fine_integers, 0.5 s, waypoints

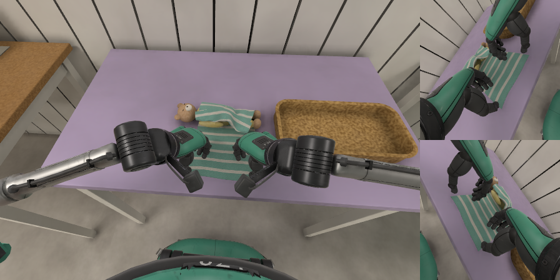R 351 -61 47, 0 0 -100, 85 52 0, 40, tips 15 19 125, 21 74 125, 4 75 125, -13 75 121, -27 77 110. L 351 68 46, -1 0 -100, -84 54 1, 40, tips 15 -19 124, 21 -75 126, 4 -74 125, -12 -75 121, -28 -77 109. Base. Camera 130 7 498, 54 6 -84, 9 -100 -1
35144,-6110,4679,15370,27388,-2,4015,1487,1921,12461,2067,7415,12549,438,7457,12492,-1255,7508,12134,-2713,7689,10959,35114,6835,4606,14963,-27543,-31,4036,1487,-1912,12439,2104,-7463,12558,374,-7432,12536,-1245,-7452,12131,-2781,-7714,10927,0,0,0

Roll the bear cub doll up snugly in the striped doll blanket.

44562,-4441,8653,19900,24195,-29,4047,1481,1936,12476,2063,7421,12547,441,7463,12488,-1252,7513,12131,-2707,7707,10958,46634,6722,9131,12672,-29219,1899,4037,1484,-1893,12446,2094,-7526,12552,423,-7414,12480,-1242,-7457,12127,-2775,-7732,10926,-8,7,3
